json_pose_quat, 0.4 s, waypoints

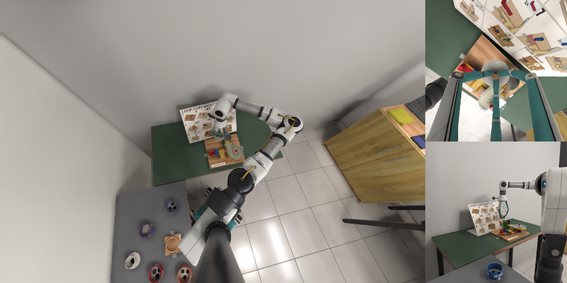R 345 -450 147, 0 1 -100, -39 -92 -1, 12, tips 0 -13 198, 9 5 198, -11 7 198. Base. Head -48 64. Camera 52 -57 1049, 29 -32 -90, -74 -67 0
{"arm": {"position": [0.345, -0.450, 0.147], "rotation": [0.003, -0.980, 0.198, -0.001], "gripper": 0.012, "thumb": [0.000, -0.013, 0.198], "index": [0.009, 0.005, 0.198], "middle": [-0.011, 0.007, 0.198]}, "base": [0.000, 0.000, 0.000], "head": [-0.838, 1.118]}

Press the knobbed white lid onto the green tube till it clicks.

{"arm": {"position": [0.308, -0.498, 0.131], "gripper": 0.000, "thumb": [0.000, -0.005, 0.196], "index": [0.001, 0.000, 0.195], "middle": [-0.001, -0.001, 0.194]}, "head": [-0.836, 1.118]}
